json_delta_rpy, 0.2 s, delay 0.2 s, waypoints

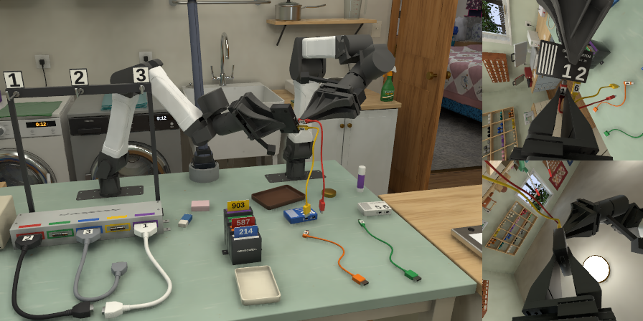R 372 152 284, 75 54 39, -66 59 46, 18. L 412 195 305, 41 -75 -52, -23 46 -85, 10. Camera 1367 -162 586, -91 19 -36, 21 98 0

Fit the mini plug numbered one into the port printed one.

{"right": {"position": {"x": -0.9, "y": 0.0, "z": 0.0}, "rotation": {"roll": 0.0, "pitch": -0.1, "yaw": 0.2}, "grip": 0.17}, "left": {"position": {"x": -1.3, "y": -0.5, "z": -0.9}, "grip": 0.01}}
